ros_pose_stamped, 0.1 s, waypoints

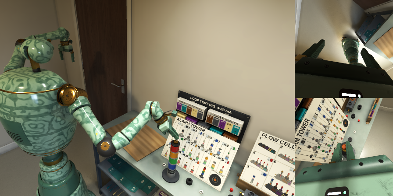R 209 -763 317, 18 -64 -75, -96 -28 1, 14. L 518 287 507, 0 0 -100, 0 -100 0, 110. Base. Camera -561 -900 943, 82 34 -46, 40 -91 4
right_pose: {position: {x: 0.2093, y: -0.7627, z: 0.3167}, orientation: {x: 0.748, y: -0.560, z: 0.282, w: 0.217}}
right_gripper: {position: 0.0136}
left_pose: {position: {x: 0.5183, y: 0.2866, z: 0.5067}, orientation: {x: -1.000, y: -0.001, z: -0.001, w: 0.001}}
left_gripper: {position: 0.1100}
base: {forward: 0.0000, left: 0.0000, turn_left: 0.000}

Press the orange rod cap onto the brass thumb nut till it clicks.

right_pose: {position: {x: 0.2091, y: -0.7627, z: 0.3168}, orientation: {x: 0.748, y: -0.560, z: 0.282, w: 0.217}}
right_gripper: {position: 0.0000}
left_pose: {position: {x: 0.5174, y: 0.2866, z: 0.5066}, orientation: {x: -1.000, y: -0.001, z: 0.000, w: 0.000}}
base: {forward: -0.0002, left: -0.0001, turn_left: 0.000}
